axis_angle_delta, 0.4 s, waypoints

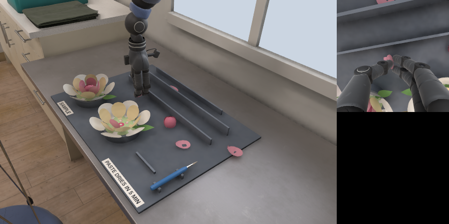R 591 -334 57, 0 0 -100, -56 -83 0, 0, tips 0 -11 176, 15 8 178, -15 8 178. Base. Camera -132 -900 634, 69 41 -60, 53 -85 3

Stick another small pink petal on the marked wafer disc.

position: 0.0 0.1 1.1; rotation: 0.03 -0.73 -0.68 0.4; thumb: 0.0 0.1 -0.1; index: 0.0 -0.2 -0.1; middle: 0.0 -0.2 -0.1
base: 0.0 0.0 0.0
